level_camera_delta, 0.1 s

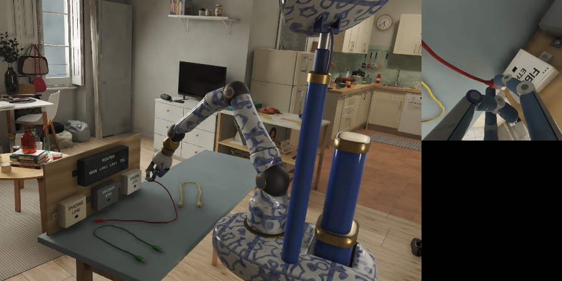R -208 612 1465, -38 91 18, -82 -42 40, 20, tips 0 28 102, 12 5 148, -12 5 147. Base. Camera 710, 2 27 96, 100 -8 0

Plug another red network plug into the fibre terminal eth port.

R483523489499497501485i483497492m517498492
